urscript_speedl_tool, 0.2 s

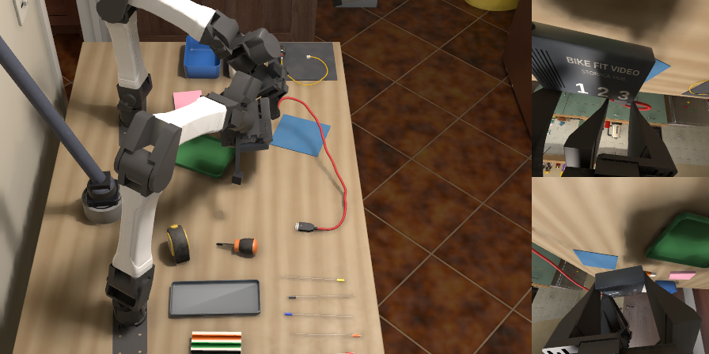R -9 1284 1296, 22 74 63, -97 24 6, 70. L 37 1262 1387, 63 77 0, 6 -5 100, 36. Camera 2232, 1 73 68, 100 -2 0

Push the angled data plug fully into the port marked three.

speedl(in_tool([0.000, 0.000, 0.000, 0.00, 0.00, 0.00]), a=5) # right
rq_move(52) # right
speedl(in_tool([0.011, 0.004, -0.011, -0.02, 0.06, 0.02]), a=5) # left
rq_move(133) # left
